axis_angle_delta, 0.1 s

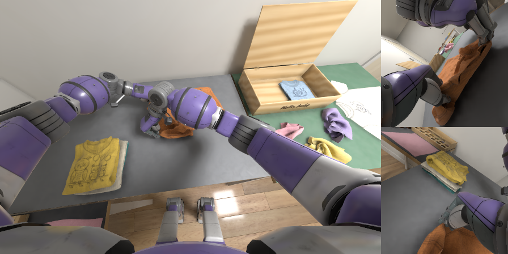R 365 146 49, -4 -21 -98, -21 96 -20, 0, tips 12 55 120, 22 48 125, 2 51 126, -12 47 121. L 552 171 49, 28 -35 -89, 16 94 -31, 0, tips 17 -37 125, 21 -51 126, 2 -46 125, -12 -47 121. Base. Head 0 62. Camera 126 0 571, 47 0 -88, 0 -100 0

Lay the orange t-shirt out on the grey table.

right position: -0.9 0.9 -0.7; rotation: 0.20 -0.94 -0.27 0.5; gripper: 0.0; thumb: 0.7 1.9 -1.1; index: -0.3 -1.9 -0.9; middle: 0.3 -1.2 -0.6; ring: 0.0 0.0 0.0
left position: -0.8 0.9 -0.7; rotation: 0.00 0.71 0.71 1.4; thumb: 0.2 -3.6 -1.8; index: -0.2 2.3 -1.1; middle: 0.2 0.8 -0.5; ring: 0.0 -0.1 0.1
base: 0.0 0.0 0.0
